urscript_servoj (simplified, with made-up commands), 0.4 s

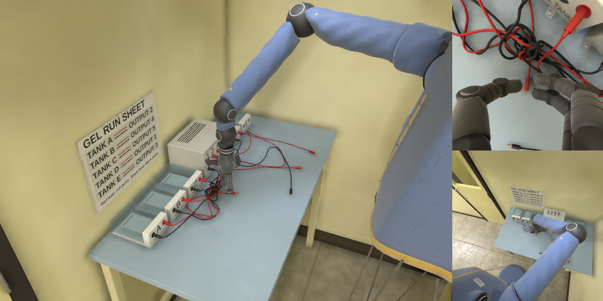R joints 94 27 -131 95 -50 0 -150, 750 -176 37, -1 1 -100, 60 -80 -1, 17, tips 0 -20 158, 15 19 160, -15 19 160. Torso joints 908. Base. Camera 136 843 1016, 43 -71 -55, -86 -51 -2
servoj([1.6321, 0.4667, -2.2883, 1.6591, -0.8776, 0.0003, -2.6162])
rq_move(227)
set_thumb([0.000, -0.020, 0.158])
set_index([0.015, 0.019, 0.160])
set_middle([-0.015, 0.019, 0.160])
set_torso([0.908])
set_base([0.000, 0.000, 0.0000])

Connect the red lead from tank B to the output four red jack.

servoj([1.5548, 0.4759, -2.2275, 1.6106, -0.9085, -0.0420, -2.6248])
rq_move(226)
set_thumb([0.000, -0.020, 0.159])
set_index([0.015, 0.019, 0.161])
set_base([0.000, 0.000, 0.0003])
